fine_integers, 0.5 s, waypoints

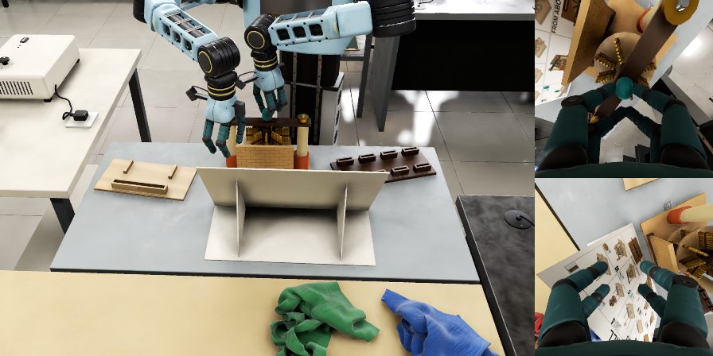R 524 -51 1061, 0 0 -100, -99 15 0, 41, tips 18 -29 131, 19 29 131, -19 28 131, -19 -29 131. L 311 -6 1029, -6 9 -99, -70 -71 -2, 18, tips 18 17 130, 19 -16 131, -19 -2 128, -19 8 129. Base. Camera 1371 333 1754, -72 -24 -65, -31 95 -1
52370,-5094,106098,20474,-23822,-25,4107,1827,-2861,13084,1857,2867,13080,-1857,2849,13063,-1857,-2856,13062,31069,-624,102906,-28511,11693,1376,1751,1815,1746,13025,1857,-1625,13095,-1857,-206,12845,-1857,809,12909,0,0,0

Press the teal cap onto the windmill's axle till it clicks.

52319,-5045,106099,20440,-23835,6,4124,1827,-2866,13082,1857,2882,13079,-1857,2860,13058,-1857,-2868,13058,31013,-362,105211,-28521,11699,1379,5035,1893,3822,13058,1857,-3411,13116,-1857,-2990,13094,-1857,3050,13060,5,0,-1
